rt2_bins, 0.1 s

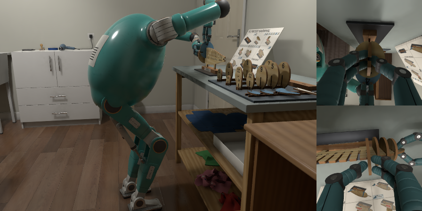R 506 58 991, 2 9 -100, 25 96 9, 6, tips 0 -12 145, 12 12 146, -12 12 146. L 531 161 904, -20 -86 -47, 97 -23 1, 0, tips 0 9 145, 12 -8 146, -12 -8 146. Base. Camera -442 -1494 1017, 35 90 -24, 93 -37 -1

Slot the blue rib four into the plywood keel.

0 129 130 133 133 126 130 230 128 128 128 128 129 128 128 128 128 128 128 128 128 128 128 255 128 128 128 128 128 128 128 128 128 128 128 128
